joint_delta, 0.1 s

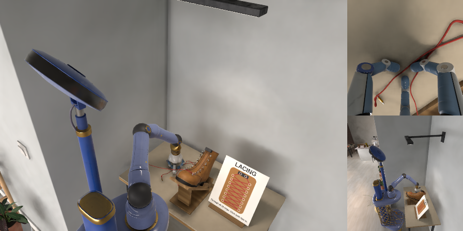R joints -45 68 -40 84 52 48 75, 557 176 800, -1 -1 -100, 2 -100 1, 26, tips 0 -21 132, 18 11 133, -18 11 133. Torso joints 589. Base. Camera -517 -618 2174, 65 50 -57, 62 -79 2

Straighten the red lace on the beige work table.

R500500500500500500500494t500504500i496498500m503498500
